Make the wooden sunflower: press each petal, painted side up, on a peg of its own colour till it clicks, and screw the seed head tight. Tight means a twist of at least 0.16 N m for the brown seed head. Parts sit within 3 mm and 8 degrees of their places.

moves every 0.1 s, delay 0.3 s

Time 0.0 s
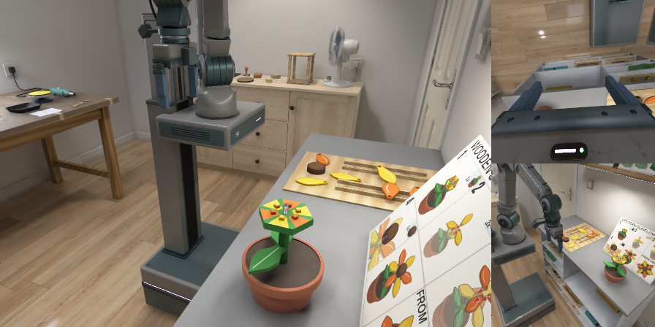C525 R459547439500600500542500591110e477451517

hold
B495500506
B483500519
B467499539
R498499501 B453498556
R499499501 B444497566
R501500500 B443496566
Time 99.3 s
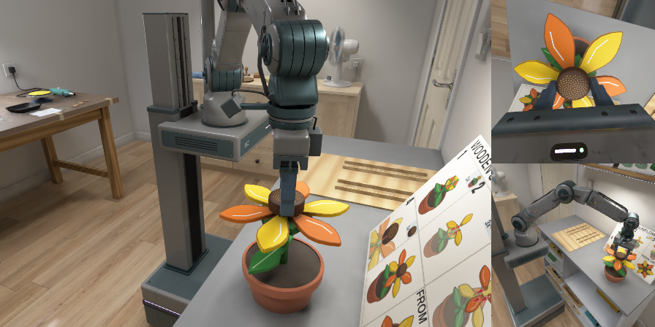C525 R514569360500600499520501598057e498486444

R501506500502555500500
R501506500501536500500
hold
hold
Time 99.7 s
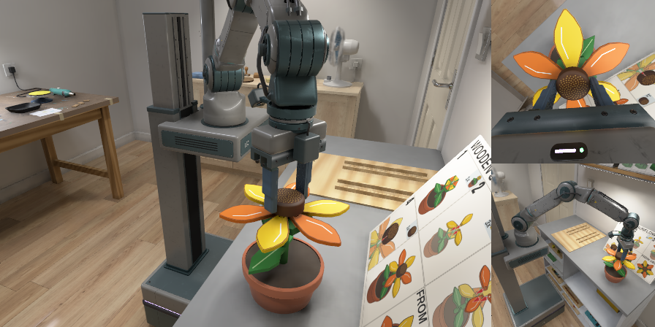C525 R514569360500600499586500551057e503486444

R501506500500501500500
hold
hold
R501505500501508499500
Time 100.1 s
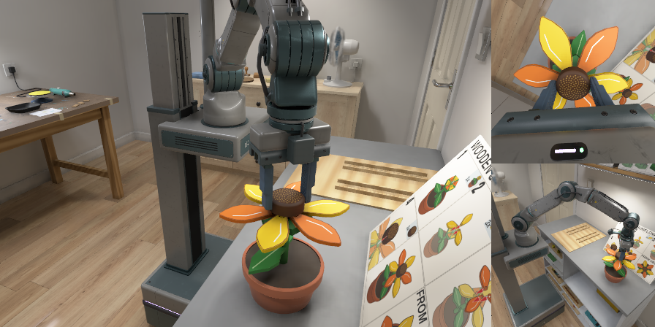C525 R514569360500600500595501532057e505487445

R500505500501519499500
R500505500501534500500
R500505500501547500500
R500505500501554500500
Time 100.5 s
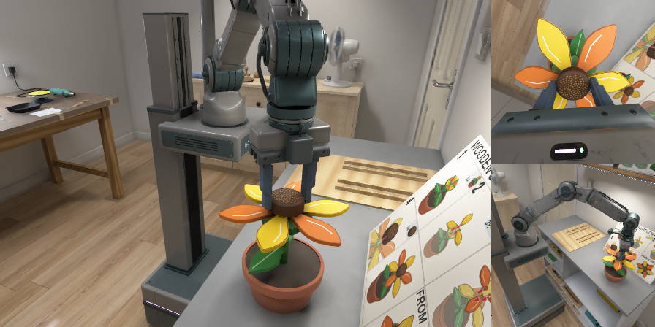C525 R514569360500600499597500524057e505487445

R500505500501556500500
R500505500501556500500
R500505500501556500500
R500505500501556500500
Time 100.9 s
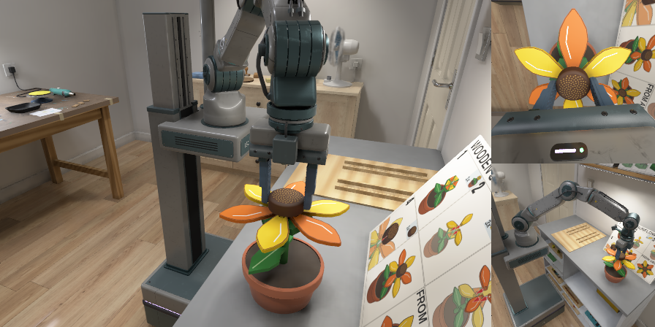C525 R514569360500600499592500460057e509488445

R500506500501556500500
R500506500501556500500
R500506500502555500500
R500506500502555500500
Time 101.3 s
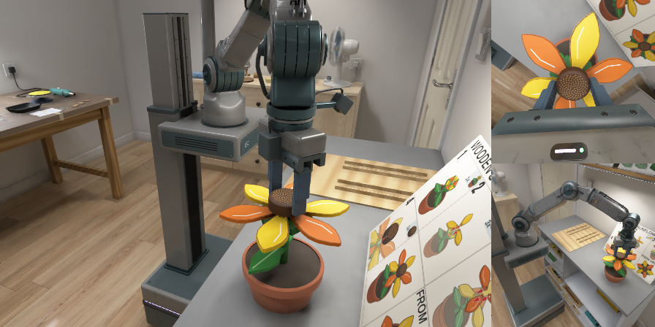C525 R514569360500600499536499407057e514489446

R500506500501556500500
R500506500501556500500
R500506500501556500500
R500506500502556500500
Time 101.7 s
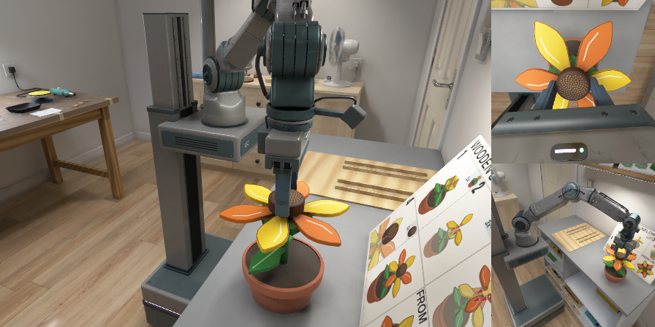C525 R514569360500600500460500408057e518492446

R500506500502552500500e512513499
R500506500501534500500
hold
R500505500501503500500
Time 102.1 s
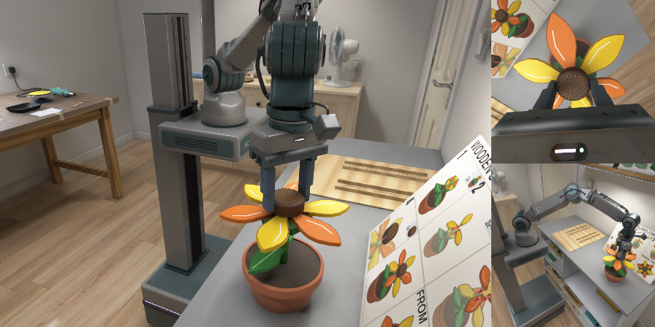C525 R514569360500600500407500463057e522494447

hold
hold
R500502500
R500500500500501500511
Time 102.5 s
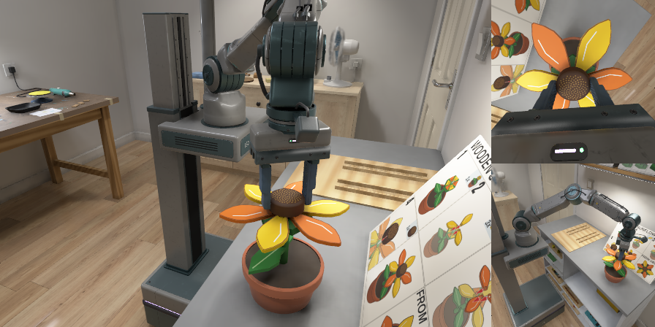C525 R514569360500600500402500483057e524497447

R500499500
R500499500500500500500
hold
R500500500500496500500
R500500500500477500500
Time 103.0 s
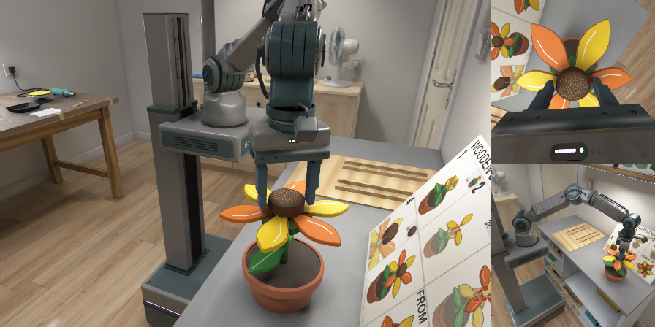C525 R514569360500600500401500483068e524496447

R500500500500456500500
R500499500499445500500
R500500500499443499500
R500499500499442499500
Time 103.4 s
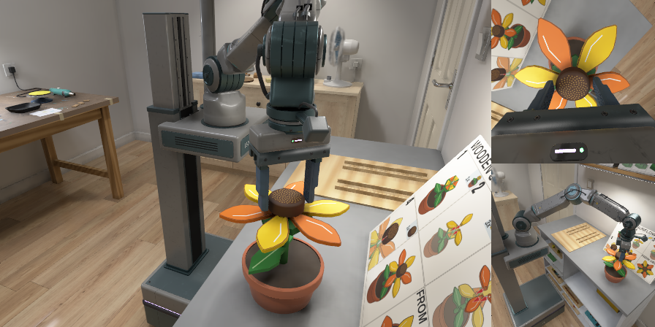C525 R514569360500600500407500463068e523496446

R500500500499442500500
R500500500499442500500
R500500501500442500500
R500499500500442500500
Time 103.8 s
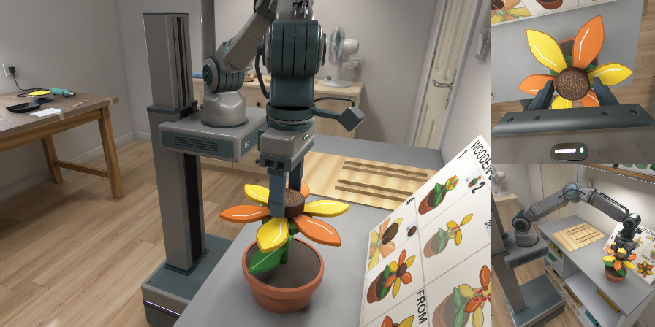C525 R514569360500600500464500407068e519493446

R500499500499442500500
R500499500499442500500
R499500500499442500500
R500500500500442500500
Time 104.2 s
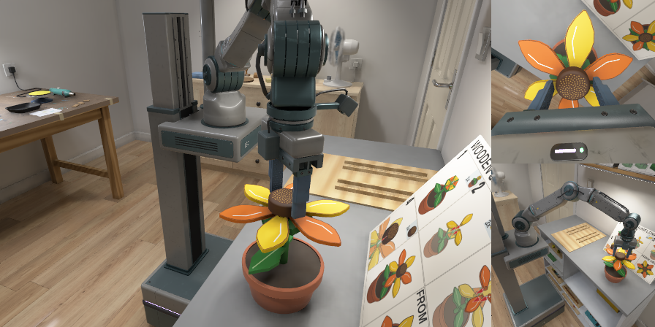C525 R514569360500600500544500410068e514490446

R500500500500442500500
R500499500500442500500
R500500500499442500500
R500500500499442500500
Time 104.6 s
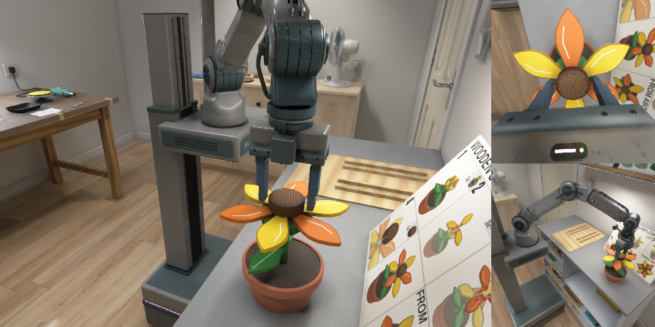C525 R514569360500600500596500472068e509488445

R500500501500442500500
R500499500500443500500
R500499500499443500500
R500499500499442499500
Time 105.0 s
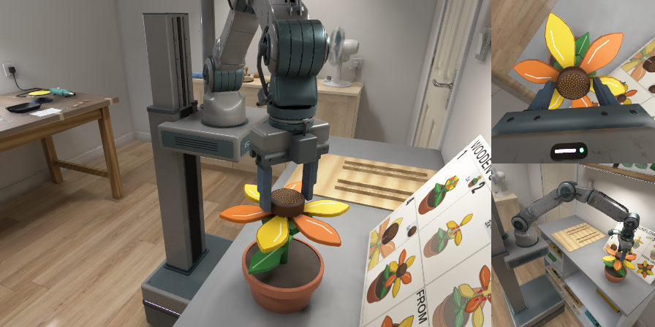C525 R514569360500600500585500552068e504486445

R500500500500442500500
R500500500500442500500
R500500500499442500500
R499499500499442500500
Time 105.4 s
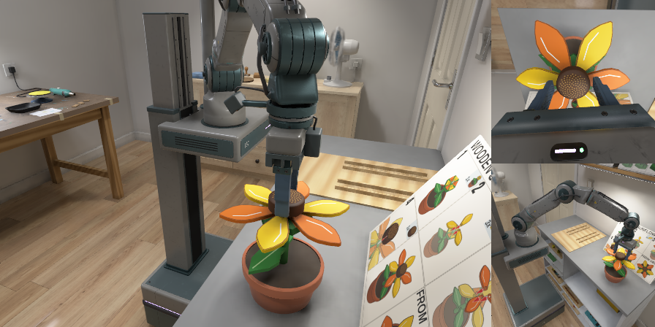C525 R514568360500600500519500598068e498486444

R499500500499442500500
R500500500500442500500
R500500500500442500500
R500499500499442500500
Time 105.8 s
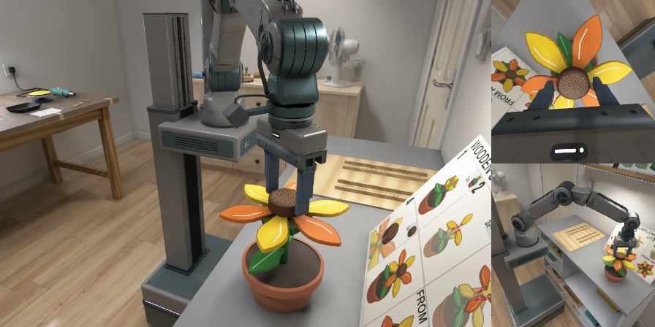C525 R514568360500600500441500581068e493486442

R500500500499445500500
R500501501499458500500
R500503500500473500500
R500502500500487500500
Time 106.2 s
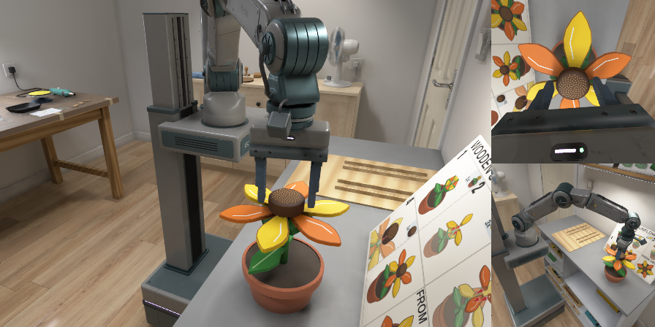C525 R514569360500600500401500511068e488487441

hold
hold
R500500500500500500500
hold
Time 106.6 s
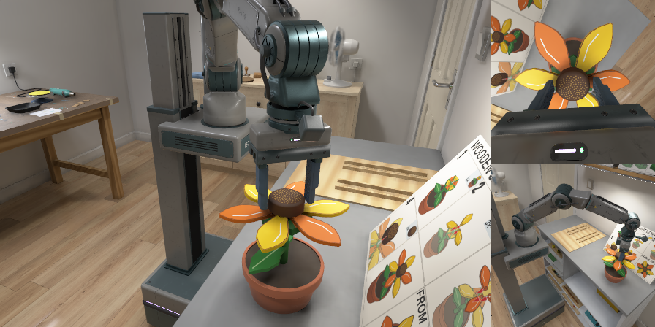C525 R514569360500600500403500476068e485488440

hold
R501501501
R501503501500500500460
R501503501500500500460
R500501500500500500460
R500501500500500500490
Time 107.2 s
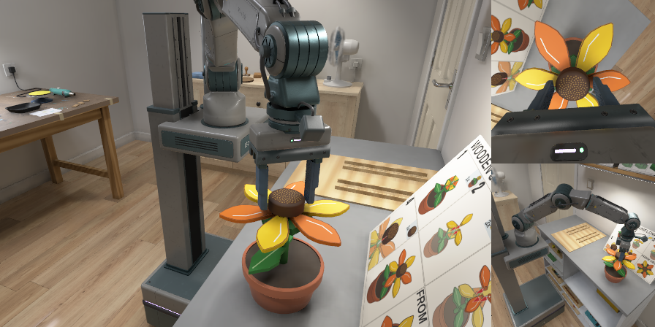C525 R514570360500600500403500476068e485488440

R500502500500502500490
R500504500500508500490
R500506500500518500500
R500507500501535500500
R500507500501549500500
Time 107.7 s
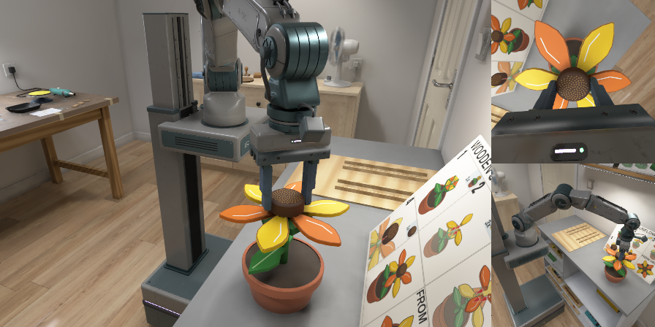C525 R515570360500600500403500477056e486488440

R500507500501557500500
R501507500501558499500
R501507500501558499500
R501507500501559500500
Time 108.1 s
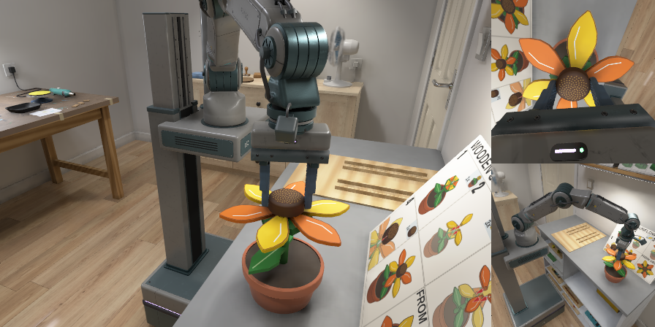C525 R514570360500600500402500521056e488487441

R501507500501559500500
R501507500501559500500
R501507500501558500500
R501507500501558500500
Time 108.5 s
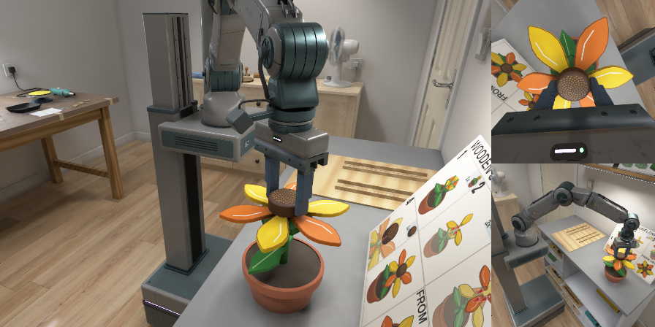C525 R514570360500600500449500586056e494486442

R501507500501559499500
R501507500502559499500
R501508500502559499500
R501508500502559499500
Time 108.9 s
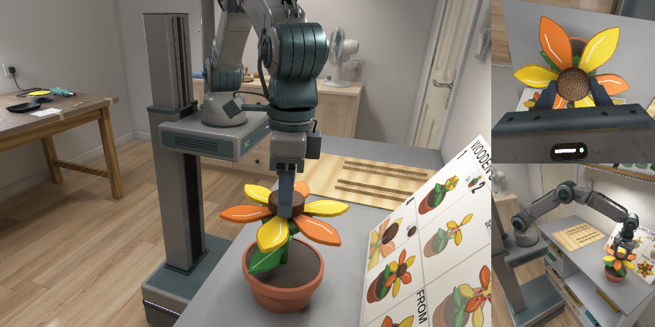C525 R514570360499600499528501596056e499486444

R501508500502559499500
R501508500502558499500
R501508500502558499500e516508501
R501508500501559499500
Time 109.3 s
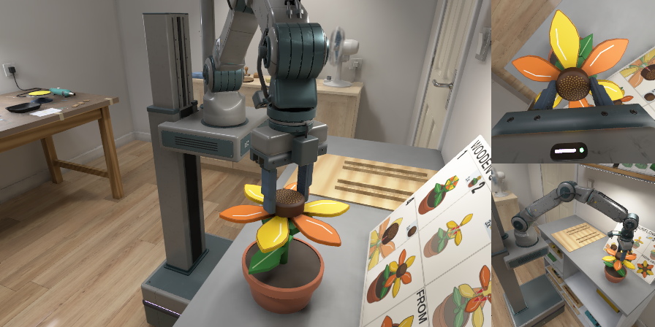C525 R514570360499600499590501543056e504487445

R501508500501559499500
R501508500501559499500
R501508500501559499500
R501508500501559500500
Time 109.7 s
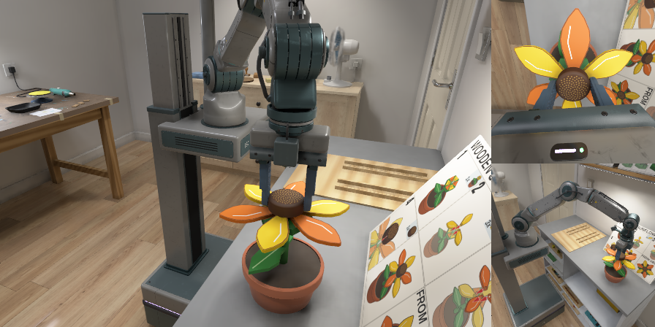C525 R514570360499600499593500463056e510489445

R501508500501558500500
R501508500501558500500
R501508500502559500500
R501508501502559500500
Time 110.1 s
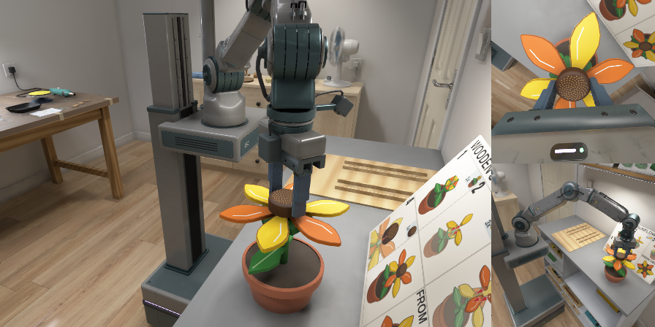C525 R514570360500600499535500406056e515491446

R501508501502559500500
R501508501502559500500
R501508501502559499500
R501508501502555499500
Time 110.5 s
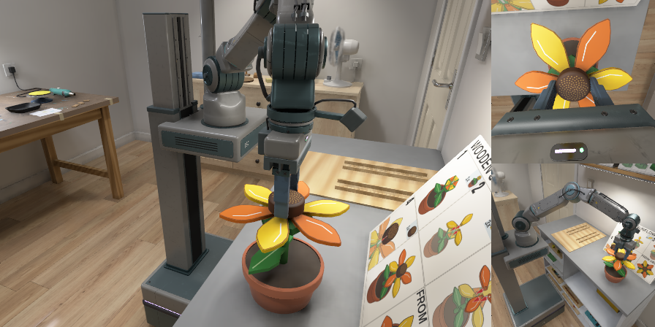C525 R514570360500600499455499411056e520493446

R501508501502535499500
R501508501501514499500
R501508501501503499500
hold
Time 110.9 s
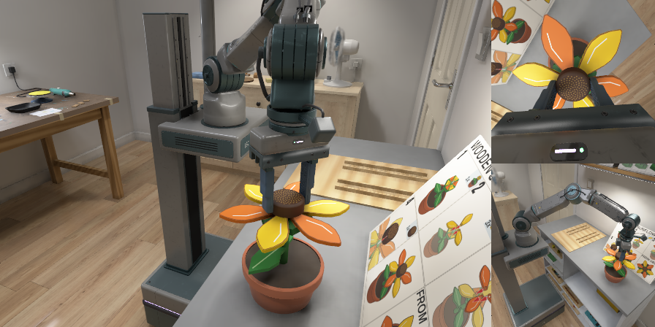C525 R514569360499600499404499471056e524496447

hold
R501504501
R500500500501500499512
R500499500
hold
